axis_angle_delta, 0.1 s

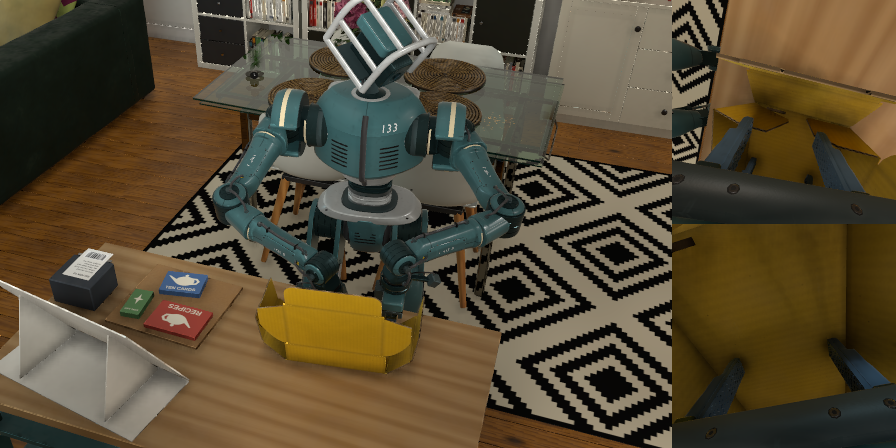R 503 8 17, 1 24 -97, -100 3 0, 94. L 497 125 87, -15 -1 -99, 99 -2 -15, 68. Base. Camera 1765 191 1252, -81 -13 -58, -17 99 1

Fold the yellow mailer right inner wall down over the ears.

right position: 0.0 0.0 -1.1; rotation: -0.53 -0.42 -0.73 0.4; gripper: 9.5
left position: 0.7 0.0 -0.8; rotation: 0.08 -0.97 0.23 2.2; gripper: 5.9
base: 0.0 0.0 0.0
